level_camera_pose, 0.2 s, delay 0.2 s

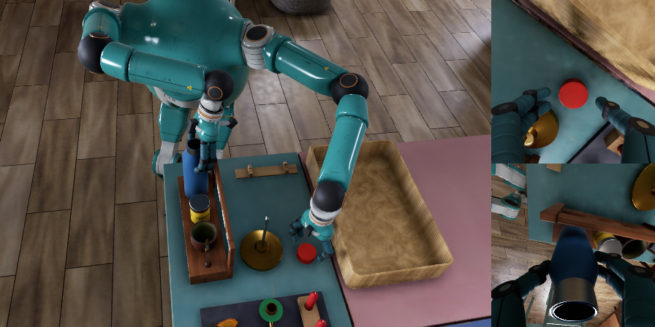R -78 867 713, -24 96 -12, 44 0 -90, 59, tips 0 -39 145, 12 38 146, -12 39 147. L 235 1015 540, -1 100 0, 66 0 -75, 66, tips 0 42 145, 12 -41 147, -12 -41 147. Base. Camera 1069, 5 78 63, 100 -6 0
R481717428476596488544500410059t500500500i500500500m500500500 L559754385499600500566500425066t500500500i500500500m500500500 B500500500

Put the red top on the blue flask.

R481719428476596488544500410045t500525494i500480496m500479496 L559756385499600499566500425067t500501500m500499500
